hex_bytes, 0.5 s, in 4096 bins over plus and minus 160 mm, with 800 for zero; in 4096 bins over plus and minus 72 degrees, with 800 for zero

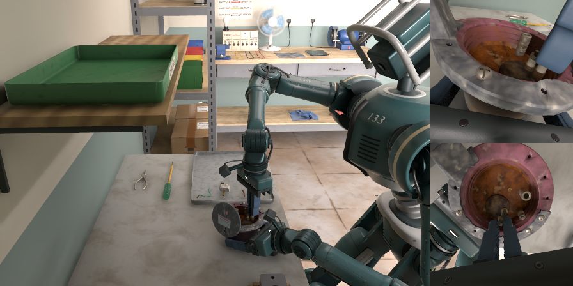R 103 604 935, 0 100 -1, -44 1 90, 8. L 71 679 926, -73 29 61, 64 -2 77, 99. Base. Camera 703, 0 39 92, 100 1 0

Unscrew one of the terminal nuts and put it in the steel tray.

80C7F38027F9801D83E22800800800800800800312800800800
